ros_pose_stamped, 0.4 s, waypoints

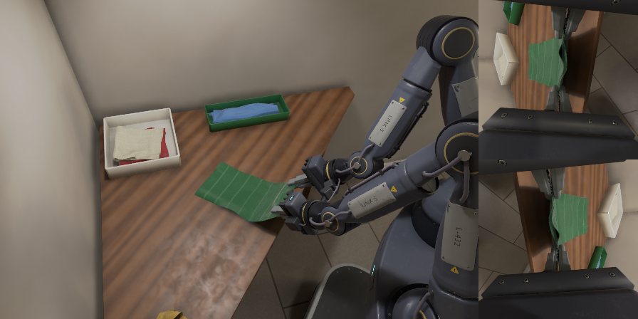R 460 -55 81, 67 13 -73, 73 0 68, 2. L 461 51 80, 67 -15 -73, -74 1 -68, 2. Base. Camera 350 520 889, 28 -55 -78, -87 -50 4
right_pose: {position: {x: 0.4597, y: -0.0553, z: 0.0811}, orientation: {x: 0.640, y: 0.673, z: 0.301, w: 0.215}}
right_gripper: {position: 0.0023}
left_pose: {position: {x: 0.4610, y: 0.0512, z: 0.0801}, orientation: {x: -0.635, y: 0.679, z: -0.303, w: 0.209}}
left_gripper: {position: 0.0023}
base: {forward: 0.0000, left: 0.0000, turn_left: 0.000}

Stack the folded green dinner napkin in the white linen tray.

right_pose: {position: {x: 0.5492, y: -0.0602, z: 0.2169}, orientation: {x: 0.616, y: 0.722, z: 0.263, w: 0.173}}
right_gripper: {position: 0.0036}
left_pose: {position: {x: 0.5356, y: 0.0433, z: 0.2156}, orientation: {x: -0.694, y: 0.646, z: -0.264, w: 0.175}}
left_gripper: {position: 0.0036}
